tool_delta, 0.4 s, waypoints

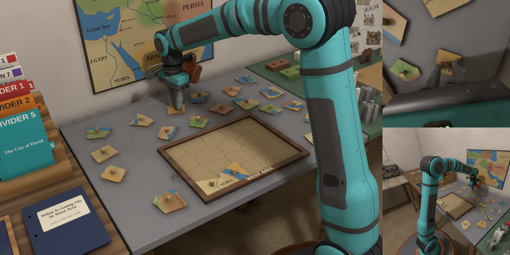R -92 672 1176, 0 100 0, -66 0 75, 28. Camera 702, -3 55 83, 100 6 0

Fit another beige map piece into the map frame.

R500500510
